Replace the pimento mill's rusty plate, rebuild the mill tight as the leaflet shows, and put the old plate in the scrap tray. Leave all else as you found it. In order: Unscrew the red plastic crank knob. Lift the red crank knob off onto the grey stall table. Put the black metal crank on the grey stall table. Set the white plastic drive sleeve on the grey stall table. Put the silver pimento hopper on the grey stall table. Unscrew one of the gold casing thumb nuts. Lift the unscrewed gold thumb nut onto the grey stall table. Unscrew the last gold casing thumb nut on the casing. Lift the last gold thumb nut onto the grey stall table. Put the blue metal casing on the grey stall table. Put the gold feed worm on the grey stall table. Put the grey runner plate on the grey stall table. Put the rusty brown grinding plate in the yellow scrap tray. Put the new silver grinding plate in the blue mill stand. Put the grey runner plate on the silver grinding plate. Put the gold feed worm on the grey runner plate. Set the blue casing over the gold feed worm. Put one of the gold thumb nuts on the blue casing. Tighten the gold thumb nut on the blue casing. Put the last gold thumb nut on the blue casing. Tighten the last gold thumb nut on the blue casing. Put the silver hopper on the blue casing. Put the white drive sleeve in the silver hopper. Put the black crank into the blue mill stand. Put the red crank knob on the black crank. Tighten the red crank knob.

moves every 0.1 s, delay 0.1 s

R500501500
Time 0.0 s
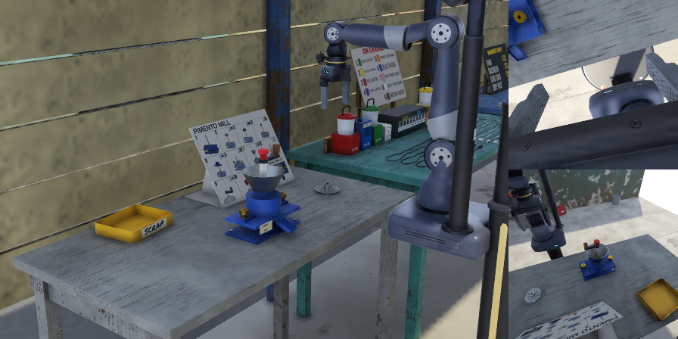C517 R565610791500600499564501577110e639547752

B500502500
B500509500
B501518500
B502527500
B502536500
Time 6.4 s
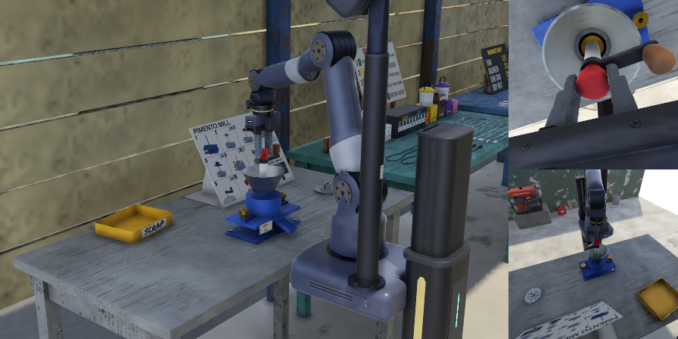C517 R506640752500600500567500574031e551552688

R500500500499448500500
R500500500499447500500
R500500500499448500500
R500500500499448499500
R500500500499449499500
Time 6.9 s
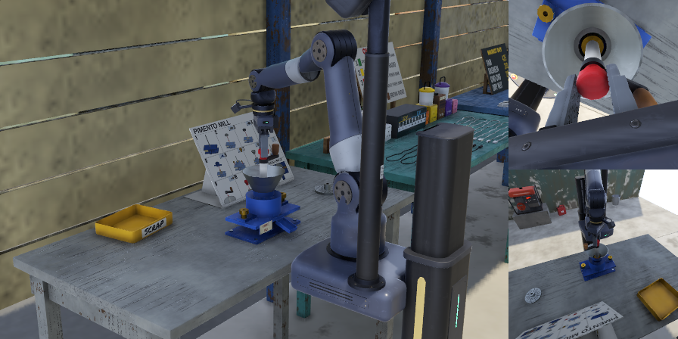C517 R505640752500600501478499598031e551552688

R500500500499448499500
R500500500499448499500
R500500500499448499500
R500500500499448499500
R500500500500449499500
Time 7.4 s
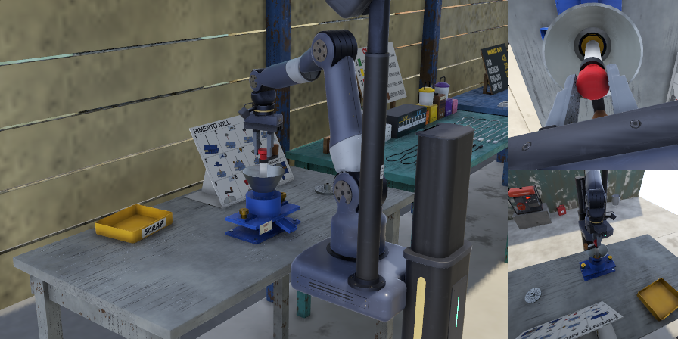C517 R505640752499600501407499536031e551552688

R500500500500449499500
R500500500500452498500
R500500500500470498500
R500500500500490498500
hold
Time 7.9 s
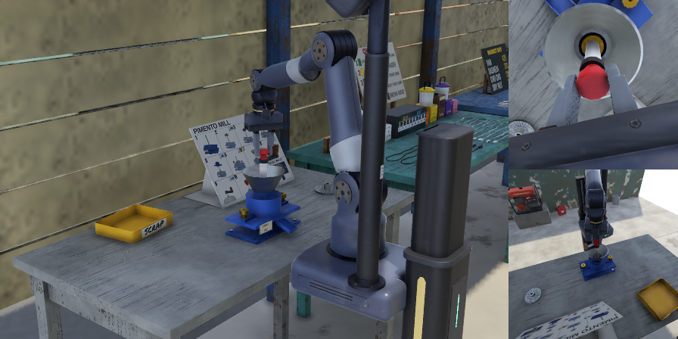C517 R505640752498600500407499463031e551552688

hold
R500500500501500499510
hold
hold
hold
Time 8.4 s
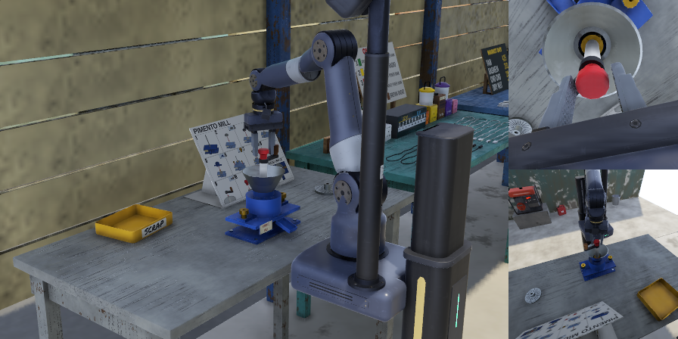C517 R505640752499600501407499462041e551552688

R501501500500513499500
R501501500500535500500
R500501500500550500500
R500501500500554500500
R500501500500555500500
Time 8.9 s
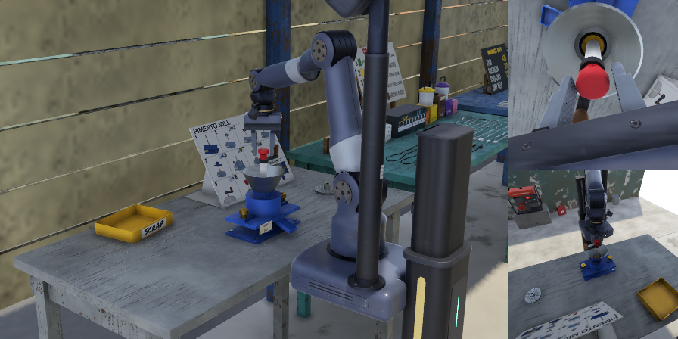C517 R505640752500600500401500516041e551552688

R501500500500555500500
R501500500500555500500
R500501500501555500500
R500501500501555500500
R500500499500555501500
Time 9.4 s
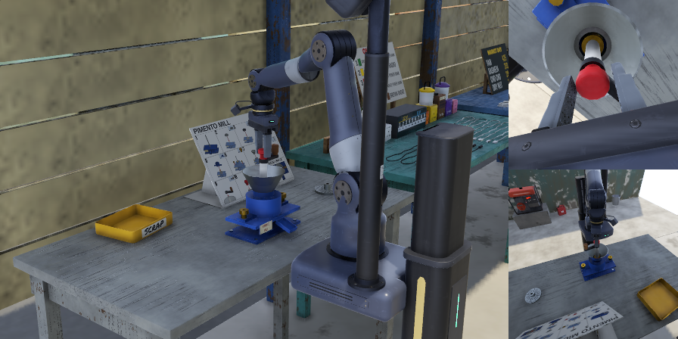C517 R505640752501600500463500593041e551552688

R501500500500556501500
R501501500500555500500
R500501500500554500500
R500501500500555500500
R500501500500556500500
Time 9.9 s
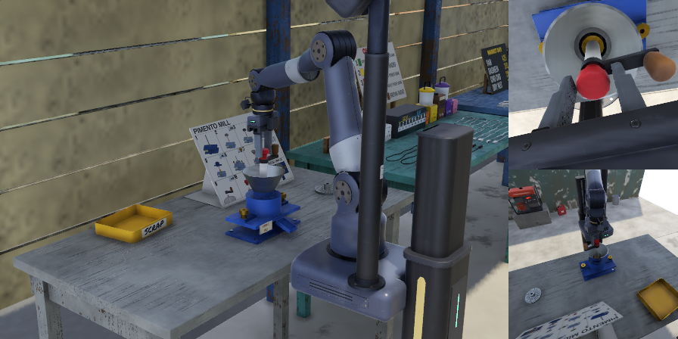C517 R505640752500600500562500578041e551552688

R500500500501555500500
R500500500501555500500
R501501500500554501500
R501501500500555501500
R500500499500555500500
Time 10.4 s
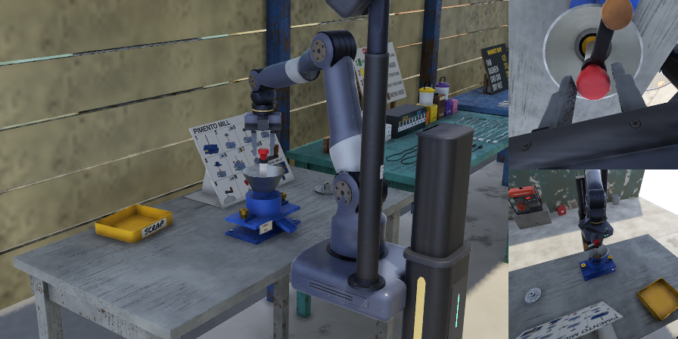C517 R506640752500600500599500486041e551552688

R500500499500555500500
R500501500501555500500
R500501500501555500500
R500501500500555500500
R501500500500555501500
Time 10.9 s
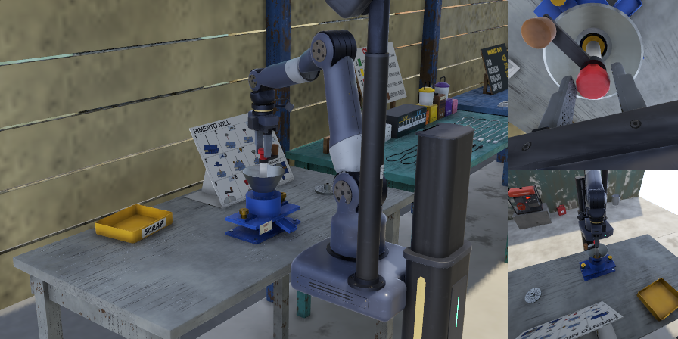C517 R505640752500600500539500408041e551552688

R501500500501555500500
R500501500501555500500
R500501500500556500500
R501501500500543500500
R500501500500520500500
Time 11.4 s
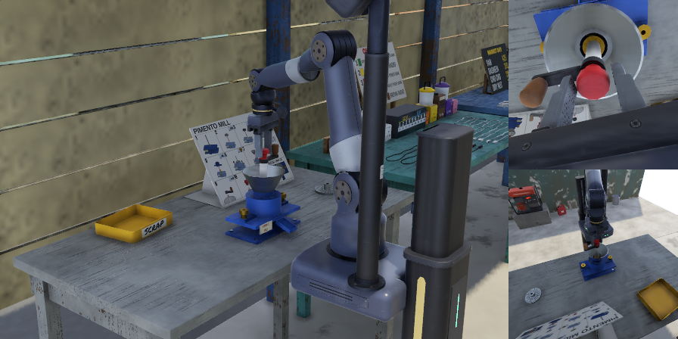C517 R506640752500600500442500419041e551552688

hold
R500500500
hold
R501500500501500500460
hold
R500501500500500500500
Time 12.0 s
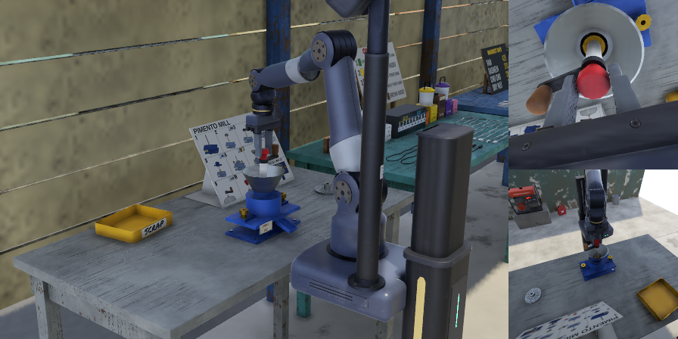C517 R505640752500600501434500425033e551552688

hold
R500501500500488500500
R500501500500465500500
R500501500499450500500
R500501500499446500500
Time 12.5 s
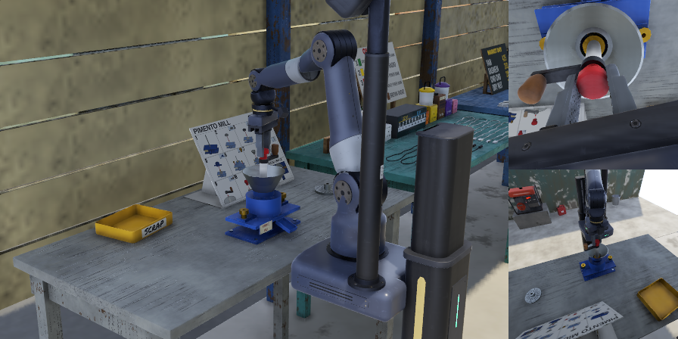C517 R505640752500600500462500407030e551552688

R500501500499445500500
R500501500499445500500
R500501500499444499500
R500501500499444499500
R501501500499445499500
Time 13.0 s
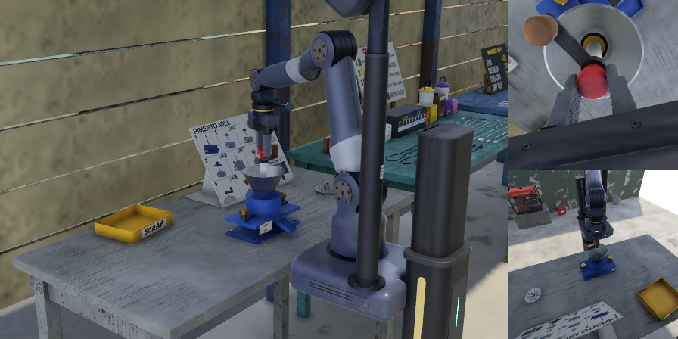C517 R505640752499600501561501421030e551552688

R501501500499445499500
R501501500499445499500
R501501500499445498500
R501501500500445498500
R501501500500445498500
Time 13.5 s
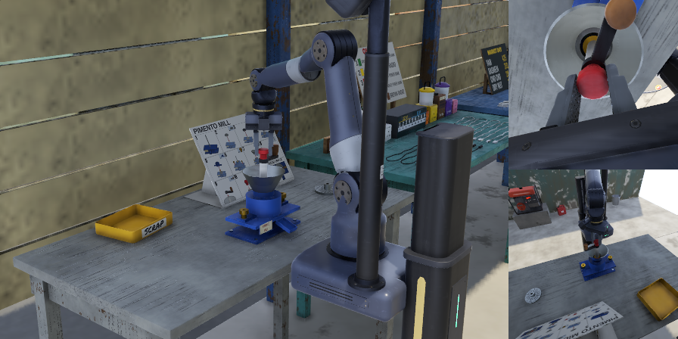C517 R505640752499600500599501512030e551552688

R501501500500445498500
R501501500500444498500
R501501500501444498500
R500501500501445498500
R500501500501446498500
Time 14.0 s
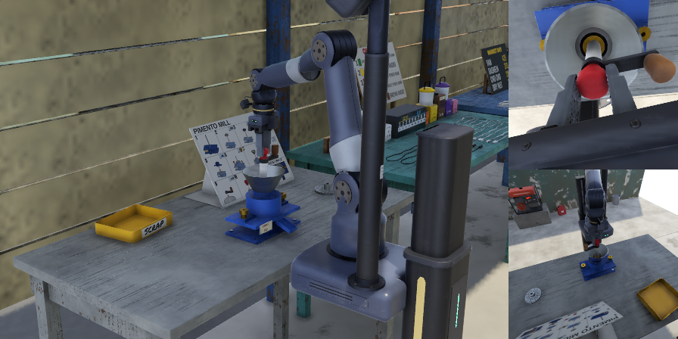C517 R505640752499600499540501592030e551552688

R500501500501445499500
R500501500501445500500
R500501500501444500500
R500501500501445500500
R500501500501445500500
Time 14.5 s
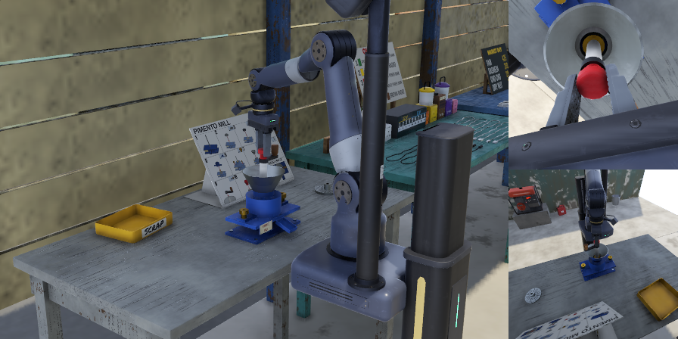C517 R506639752500600499441501580030e551552688

R500501500501446500500
R500501500500446500500
R500501500500444500500
R500501500500445500500
R500501500500458500500
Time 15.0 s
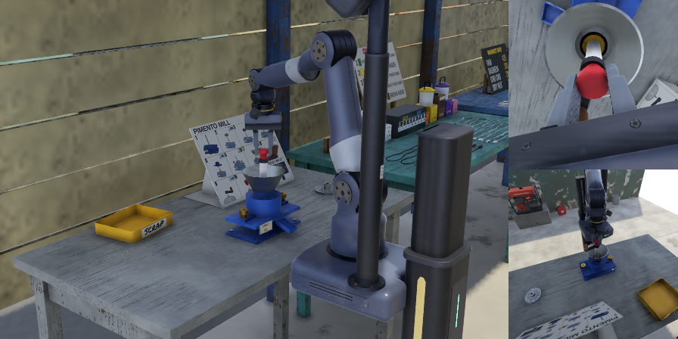C517 R505639752500600500401500490030e551552688

R500501500500480500500
hold
hold
R500501500500500500512
hold
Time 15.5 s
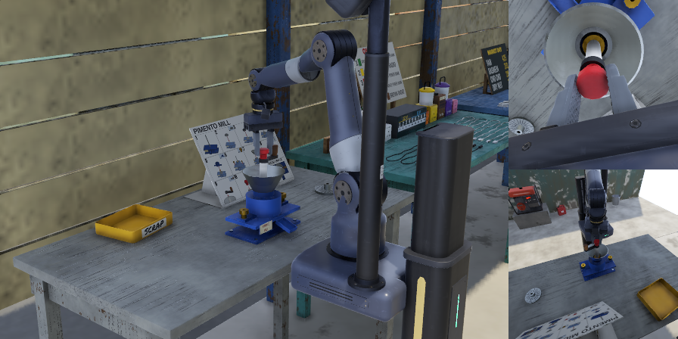C517 R505639752500600500407500463030e551552688

hold
hold
R501500500500504500500
R501500500500523500500
R500501500500543501500
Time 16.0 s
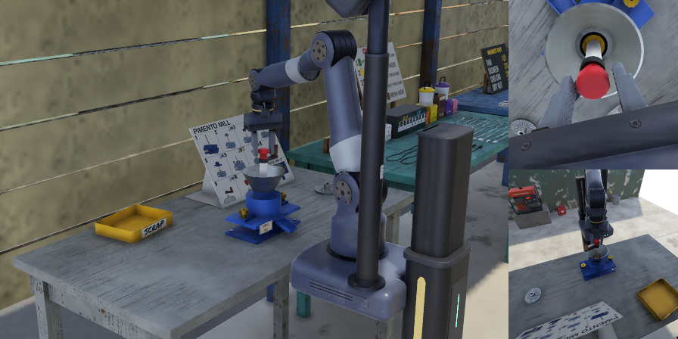C517 R506639752500600500405500469042e551552688

R500501500500553501500
R501501500500556500500
R501500500500554500500
R500501500501555500500
R500501500501555500500
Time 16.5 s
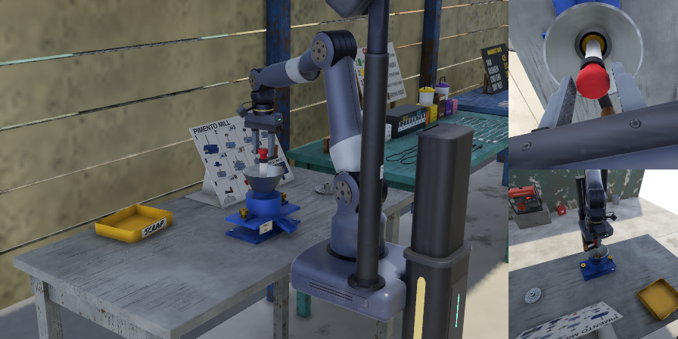C517 R506639752500600500423500563042e551552688

R500501500500554500500
R500500500500554500500
R500500500500555500500
R501501499500556501500
R501501500500555501500
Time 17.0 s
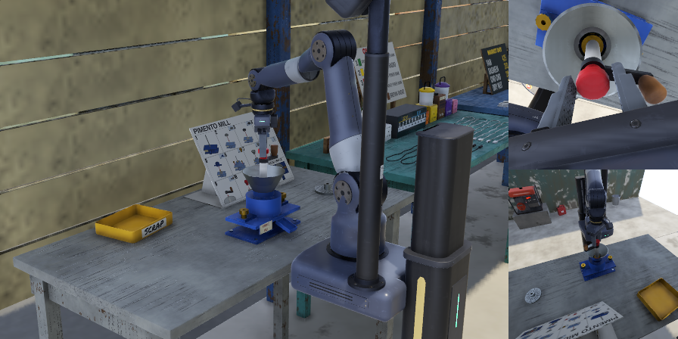C517 R505639752500600500515500599042e551552688

R500500500500554500500
R500501500500555500500
R500501500501555500500
R500501500501555500500
R500500500500555500500
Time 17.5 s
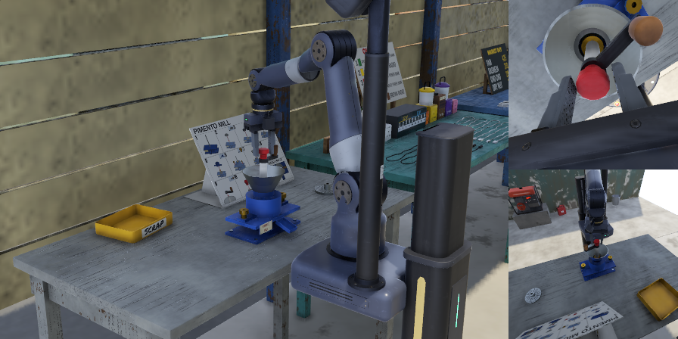C517 R505640752500600500593500537042e551552688

R501500500500555501500
R501501500500555501500
R500501499500554500500
R500501500500554500500
R500501500501555500500
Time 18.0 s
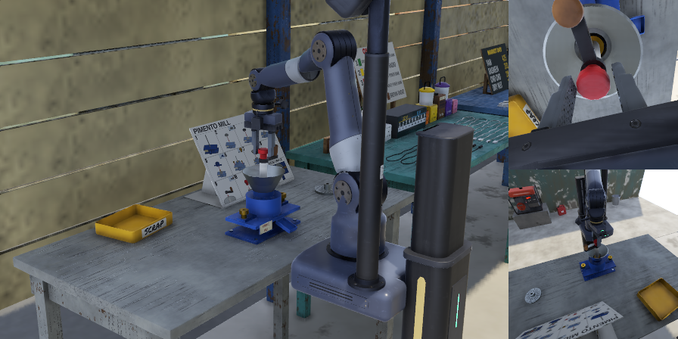C517 R505639752500600499579500439042e551552688

R500501500501555500500
R500500500500555500500
R500500500500555501500
R500501500501555500500
R501501500501555500500
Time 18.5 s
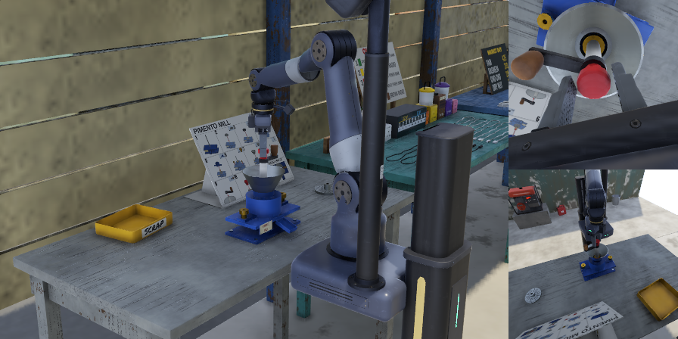C517 R505639752500600500488500401042e551552688

R501501500500552500500
R501500500500532500500
R500500500500511500500
hold
hold
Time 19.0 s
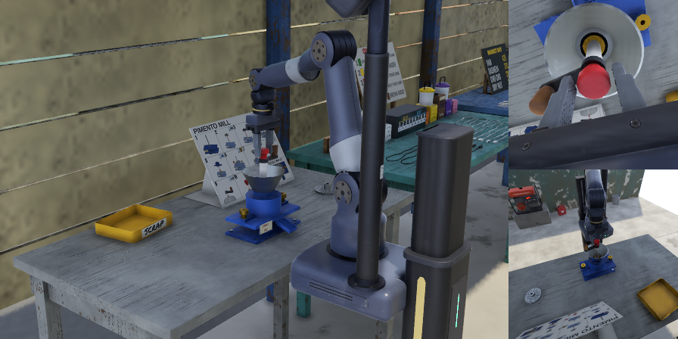C517 R506639752500600500433500425042e551552688

R500501500500499500460
R500501500500500500460
R500501500500500500460
hold
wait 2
R501500500501500500467
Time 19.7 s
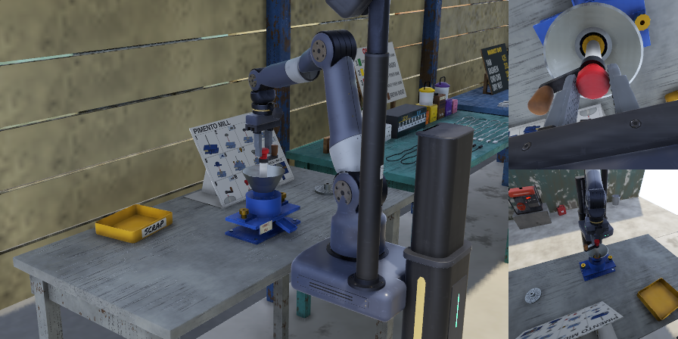C517 R505640752500600500434500425033e551552688

hold
R501500500500496500500
R501500500500477500500
R501500500500456500500
R501500500500447500500
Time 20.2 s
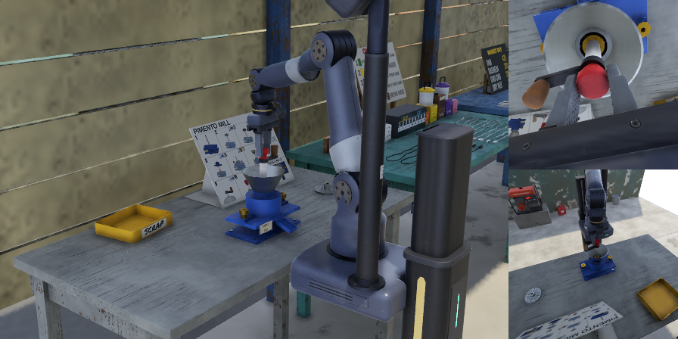C517 R505640752500600500453500412032e551552688

R501500500500444500500
R501500500500444500500
R501500500500444499500
R501500500500445499500
R501500500499444499500
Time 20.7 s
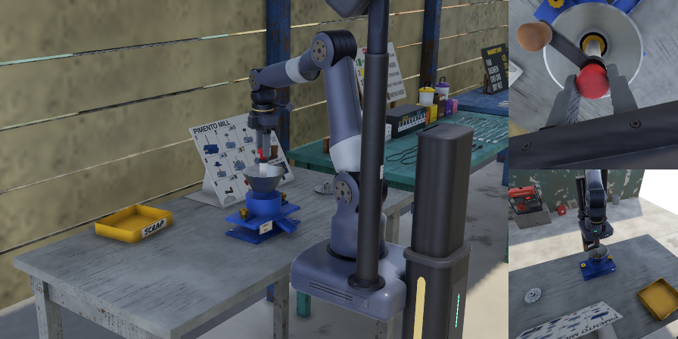C517 R505639752499600500552500415032e551552688

R501500501499445499500
R501500501500446499500
R501500501500445499500
R501500501500444499500
R501500501500445499500
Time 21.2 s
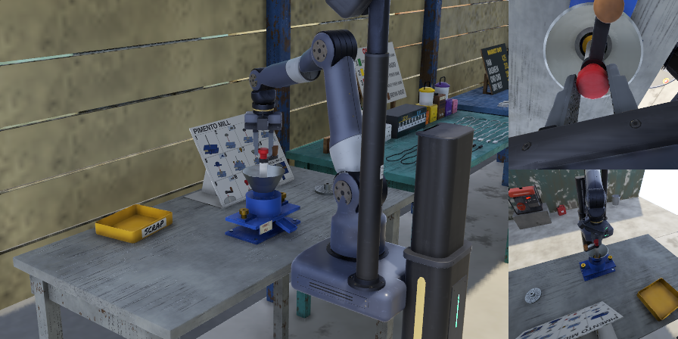C517 R505639752499600500600501502032e551552688

R500500501500446499500
R500500501500446499500
R500500501500446499500
R500500501501445499500
R500500501501444499500
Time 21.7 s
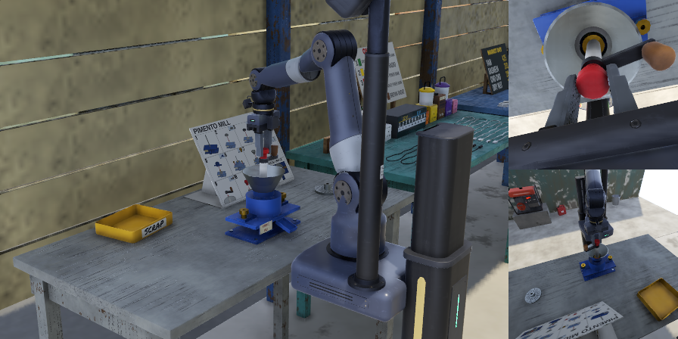C517 R506639752499600499550501587032e551552688

R500500501501445499500
R500500501501445499500
R500500500501444499500
R500500500501445500500
R500500500501444500500
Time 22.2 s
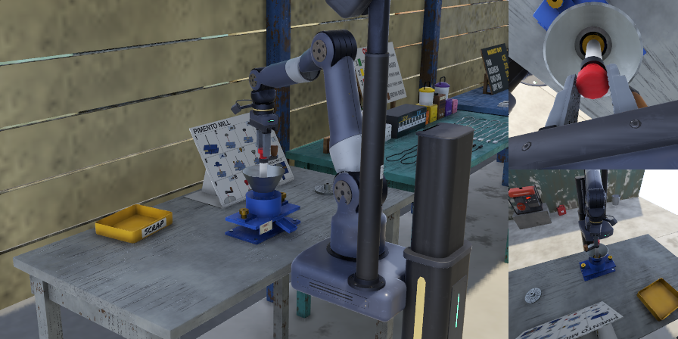C517 R506639752500600499450500587032e551552688

R500500500501445500500
R500500500500445500500
R500500500500445500500
R500500500500446500500
R500500500500448500500
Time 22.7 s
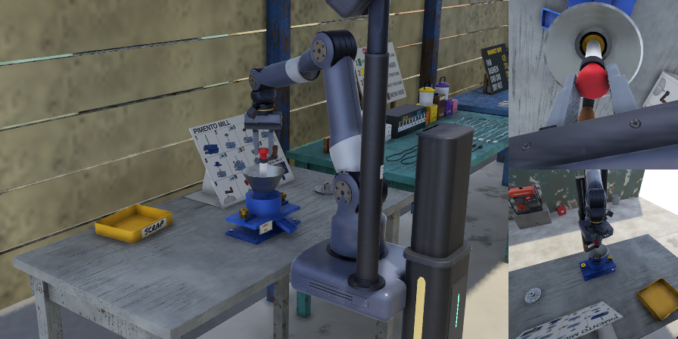C517 R505639752500600500400500501032e551552688

R500500500500468500500
R500500500500488500500
hold
hold
R501500500500500500510
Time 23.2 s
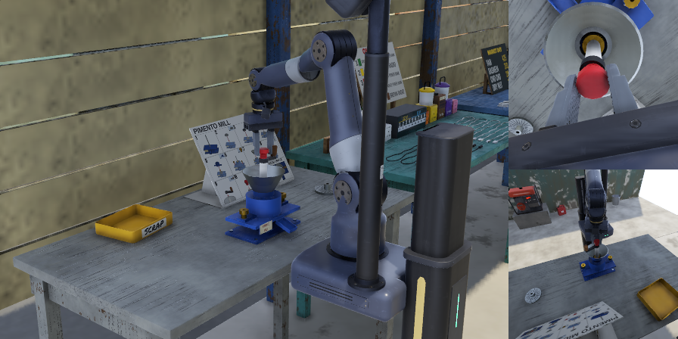C517 R505639752500600500407500462032e551552688

hold
hold
R500501500
R500501499500504500500
R500501499500523500500
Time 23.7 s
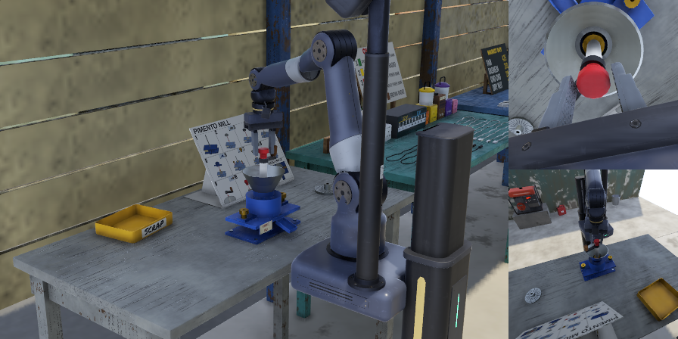C517 R505639753500600500407500463042e551552688

R500501500501544500500
R500501500501553500500
R501501500500555500500
R501500500500555500500
R500500500500555500500
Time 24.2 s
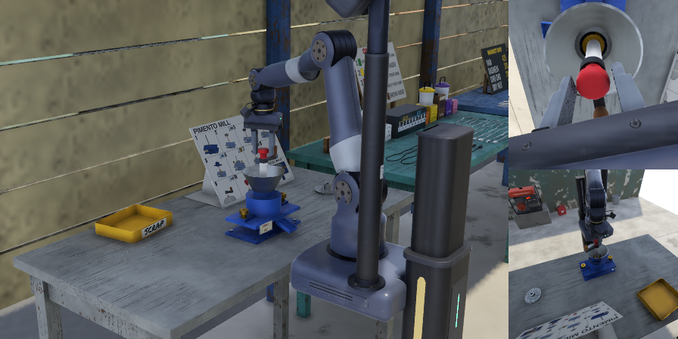C517 R506639752500600500411500546042e551552688

R500501500501555500500
R500501500501555500500
R501501500500555501500
R501500500500554501500
R500500500500555500500
